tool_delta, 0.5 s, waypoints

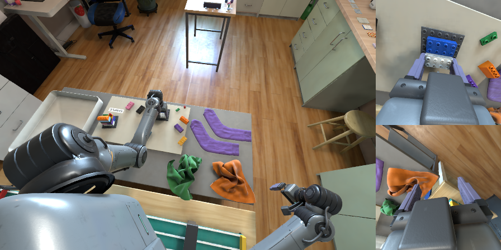R 422 716 -11, 0 100 0, 60 0 -80, 94. L -184 866 506, -1 100 0, 100 1 -9, 62. Base. Head 53 64. Camera 910, 0 90 44, 100 0 0

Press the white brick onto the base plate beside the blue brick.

R500500500 L500500507500500500490 B500500500
